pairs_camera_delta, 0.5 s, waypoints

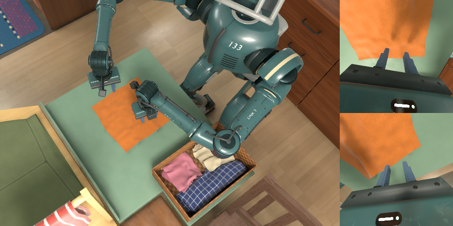R -246 -91 1301, -4 41 91, -96 25 -16, 34. L -82 17 1261, -4 41 91, 92 -35 19, 40. Base. Camera 1212, 4 -42 -91

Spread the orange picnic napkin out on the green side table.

R: position x=+28 y=-11 z=+14 rotation rx=+0.7 ry=-7.5 rz=-16.9 grip=+9 | L: position x=+4 y=+37 z=-8 rotation rx=+0.7 ry=-5.6 rz=-12.2 grip=+5 | base forward=+0 left=+0 turn_left=+0.0
